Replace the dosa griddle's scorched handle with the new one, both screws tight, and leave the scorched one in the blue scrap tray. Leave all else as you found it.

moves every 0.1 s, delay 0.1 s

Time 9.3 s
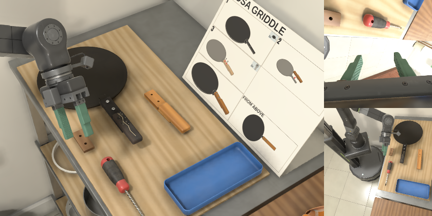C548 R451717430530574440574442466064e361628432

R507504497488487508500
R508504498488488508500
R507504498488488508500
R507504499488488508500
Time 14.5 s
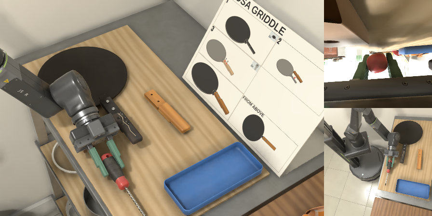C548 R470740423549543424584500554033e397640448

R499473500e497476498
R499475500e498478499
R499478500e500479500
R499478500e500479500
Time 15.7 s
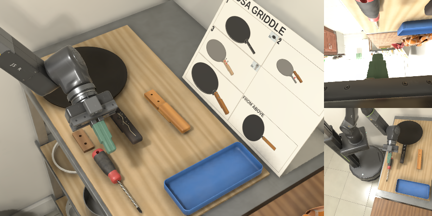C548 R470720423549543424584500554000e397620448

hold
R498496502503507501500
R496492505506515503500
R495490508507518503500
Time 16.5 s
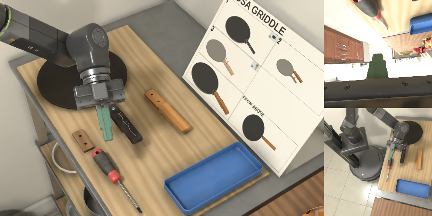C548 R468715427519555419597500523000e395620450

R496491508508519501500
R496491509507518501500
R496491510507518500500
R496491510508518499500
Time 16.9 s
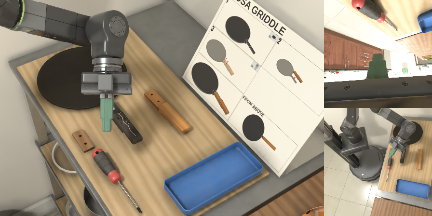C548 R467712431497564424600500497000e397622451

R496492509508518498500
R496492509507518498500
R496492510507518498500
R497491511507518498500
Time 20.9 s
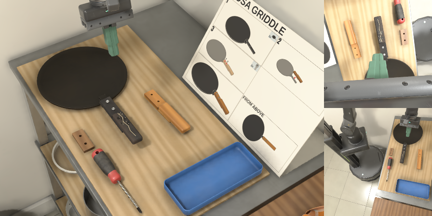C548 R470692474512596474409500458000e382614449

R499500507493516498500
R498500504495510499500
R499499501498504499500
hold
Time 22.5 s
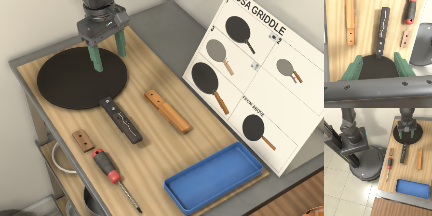C548 R467699472509599493435500424064e380612444

R495505495505483506500
R495505495504483506500
R494505495503482506500
R494505495503482507500
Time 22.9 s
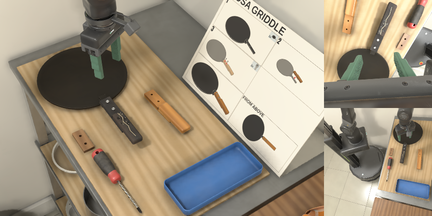C548 R465701470501600499454500411064e381612443

R495505494503483507500
R495505494503483507500
R494504494502483507500
R494504493501483507500
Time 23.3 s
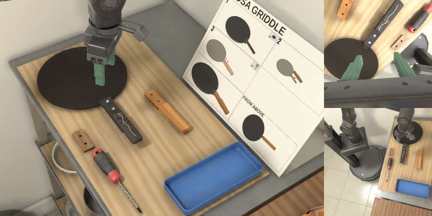C548 R464703468491600502478500402064e384613442

R494505493501483507500
R494505493500483507500
R494504493500483507500
R494504493499482508500
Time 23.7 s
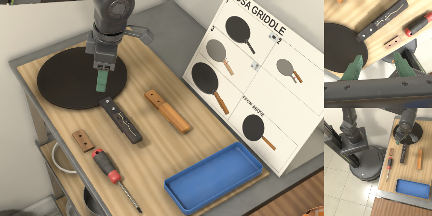C548 R462705465480598499504500400064e388615443

R495505492499482508500
R495505493499483507500
R494505492498483507500
R494505492497483507500
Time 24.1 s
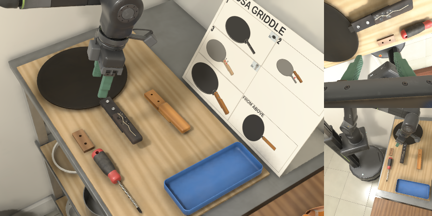C548 R460708462470595492529501404064e393618445

R495505492497483506500
R495506491497482506500
R495506491496482506500
R495506491495483506500
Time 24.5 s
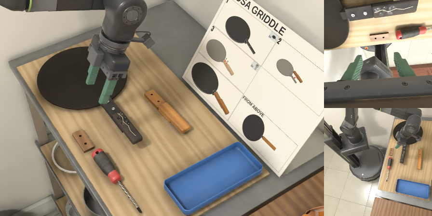C548 R458711458465591477556500417064e397621448

R496506491495483506500
R496506491495483506500
R496507491495482505500
R496507491495482504500
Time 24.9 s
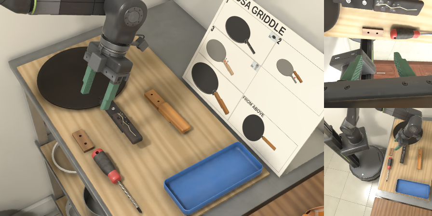C548 R457713454465586463573501432064e398622451

R497506491494483504500
R497506491493483504500
R498507491493482503500
R498506491494482503500
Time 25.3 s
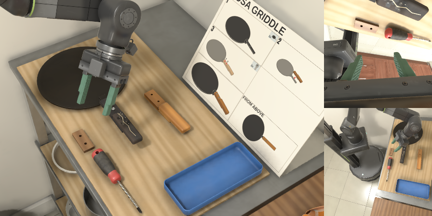C548 R457717450473579445590500456064e398623455

R498506491494483503500
R498506491493483502500
R498506492493482501500
R498506492493482501500
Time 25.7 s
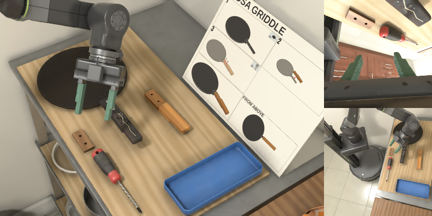C548 R456720447484573434597500477064e397624457

R499506492492483501500
R500506492492483500500
R500506492493482500500
R499506492493482499500
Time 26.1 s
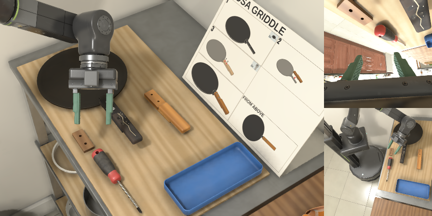C548 R457723444502565424600500503064e395623459

R499506493493483499500
R500506494493483498500
R500506493493482498500
R500506493493482498500
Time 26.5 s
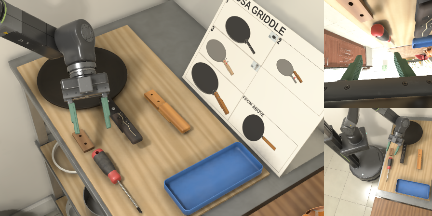C548 R457725441523557421596500528064e393622460

R500506494493483497500
R501506494494483496500
R500505494494484496500
R499503496497490498500
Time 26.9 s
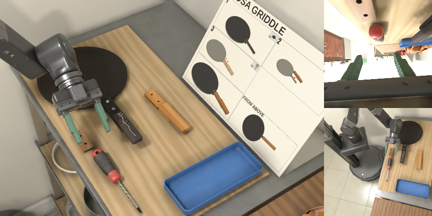C548 R458728439545547424586500552064e392622460

R499501499499496499500
R499500500500499500500
hold
R500500499
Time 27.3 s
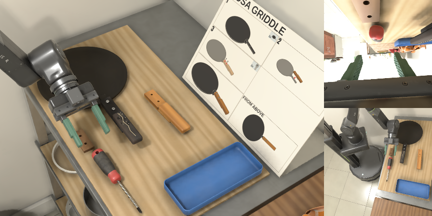C548 R458729438551545427582500557064e393622459

R503506494
R507514489
R510521484
R511524483500499500500
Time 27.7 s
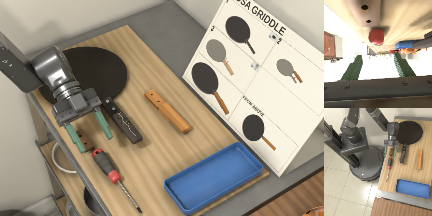C548 R460733435551545427582500557064e396624459

R509521485
R506516489
R503512494
R502509496
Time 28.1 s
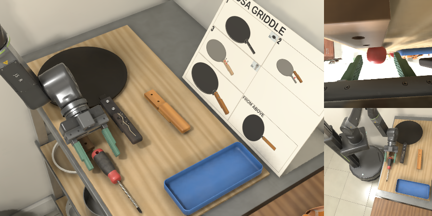C548 R464742430551545427582501558064e406630458

hold
hold
hold
R498499500500500499460
R499499500500500500460
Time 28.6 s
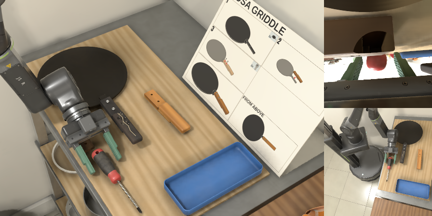C548 R464743429551545427582500558064e408632458

R499499500500500500460
R499499499
R499500499500500500460
R499500500500500500490
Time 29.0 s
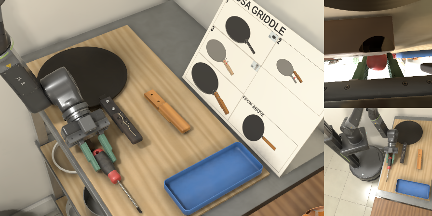C548 R464743429551545427582500558033e408631458

R499500500500500500490
R499499500500500500490
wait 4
R498490499502503500500
R497480499503508501500
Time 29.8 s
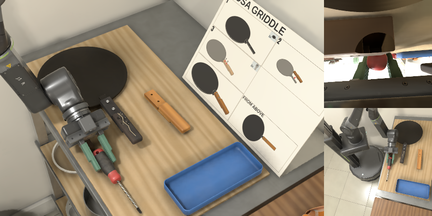C548 R464743429551545427582501557033e407630458

R496470499505512502500
R496465500506515503500
R495465502507517503500
R494470504507518503500
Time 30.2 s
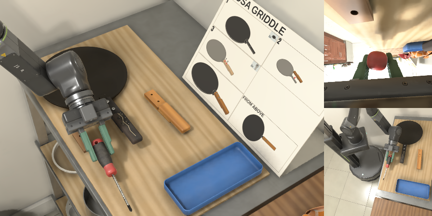C548 R464732429538552423590500544033e399624455

R494477506508518503500
R494481507508517502500
R494484508508517501500
R495486508508518501500
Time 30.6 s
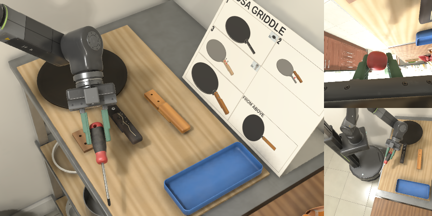C548 R461722431515562423598500519033e394620452

R495486509508518501500
R495487509508517500500
R495487509507517499500
R495487509507518499500
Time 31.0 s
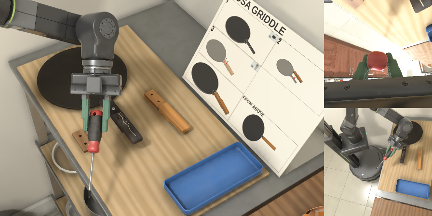C548 R460717435495572430600500494033e394620451

R496487510508518498500
R496487510508517497500
R496487510508517497500
R496487511507518497500
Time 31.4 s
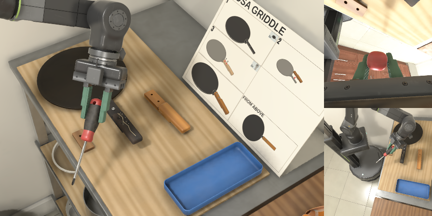C548 R458711440479580444594500465033e393619448

R496488510507518496500
R496488510507517496500
R497488510507517495500
R497488511506518495500
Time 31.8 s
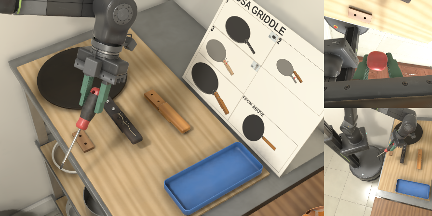C548 R457707444472586458583500445033e393618446

R498488511506518494500
R498489510506517494500
R498489510506517494500
R498490510505518494500
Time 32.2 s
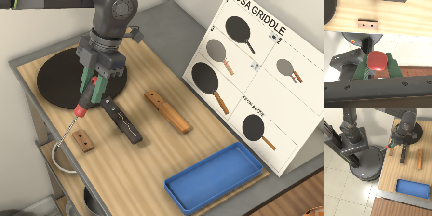C548 R456702449470592474566500425033e390616443

R498490510504518493500
R499491510504517492500
R499492510504517492500
R499492510503517492500
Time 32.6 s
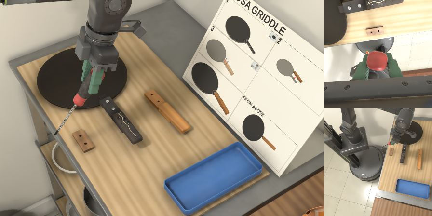C548 R456698453475596488544500410033e385613440

R499493510502517492500
R499494509502517492500
R500494509502518492500
R500494509501518492500
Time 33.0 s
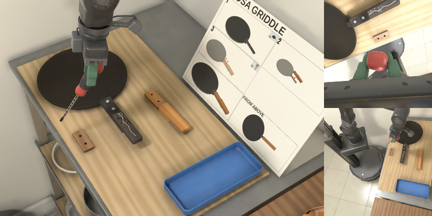C548 R456696457484599497520500402033e379611438

R500495509500517492500
R500496508500517492500
R500496508500517491500
R500496507499517491500
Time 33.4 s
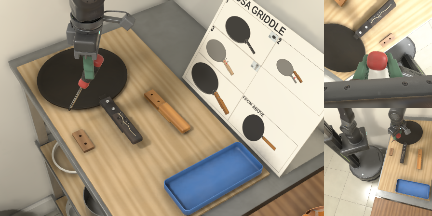C548 R457694461496600500494500400033e374609436

R499496507498517492500
R500496507498518492500
R500497507497518492500
R499497507497517492500
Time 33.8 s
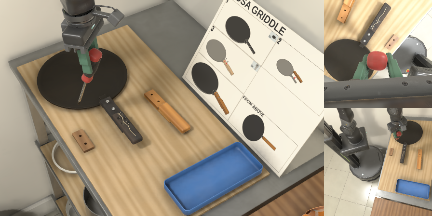C548 R457693464508600498469500405033e369607436

R499498507496517493500
R499498506496517493500
R500499506495517493500
R499499506495518493500
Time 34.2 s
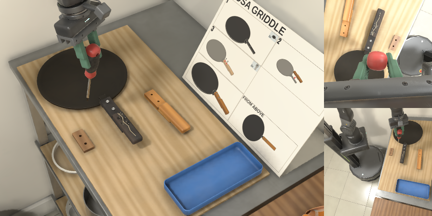C548 R457692467518598487443500418033e367607438

R499499506495518494500
R498499505494517494500
R498500505493517495500
R498500505494516495500
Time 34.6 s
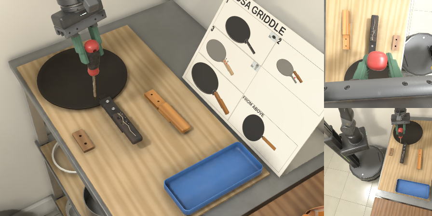C548 R457692469522595476426500433033e368608441

R499500503496510497500
R499499501499504499500
hold
R499499499
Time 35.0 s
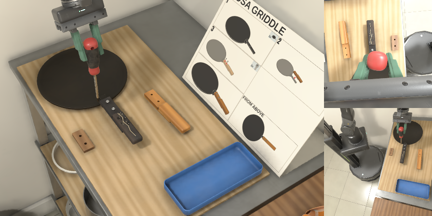C548 R457692471521592467416500446033e370609445

R500500499
R506502498
R513504498
R518507497
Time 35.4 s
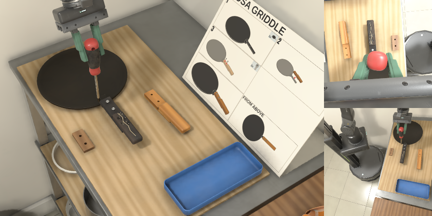C548 R458693471521592467416500446033e371609445

R519508497
R514509498
R507508499
R502506499
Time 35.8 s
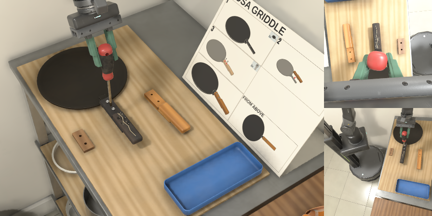C548 R466697470521592467416500446033e378612448

R499505499500499500500
R499503500500492500500
R499503500500484500500
R499503500500481500500
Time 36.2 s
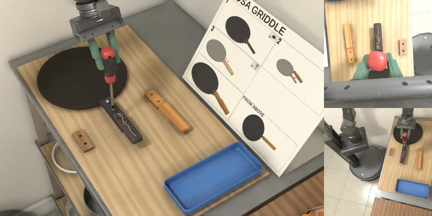C548 R466698470523592468419500442033e378612448

R499502500500480500500
R499502500500480500500
R499502499501480500500
R500502500500480501500
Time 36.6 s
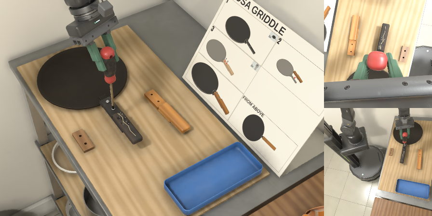C548 R466698470532592475438500421033e373610444

R500502500500480501500
R499502500500479500500
R499502500500479500500
R499502500500480500500
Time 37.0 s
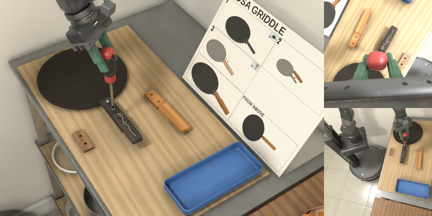C548 R466698470537592486464500407033e369608440

R499502500500480501500
R499502500500480500500
R499502501500480500500
R499502501500480501500
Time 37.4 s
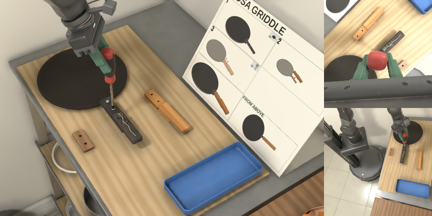C548 R466698470540592498493501400033e367607437

R499502501500480501500
R499502500500480500500
R498502500500480500500
R499502501499480500500
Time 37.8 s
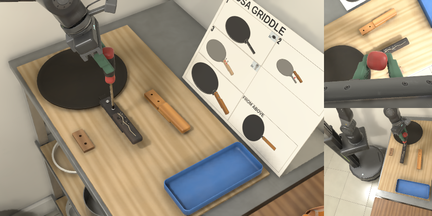C548 R466698470539592509522501402033e365606435

R499502501499480501500
R499502500500480501500
R498502500500480500500
R498502500499480500500
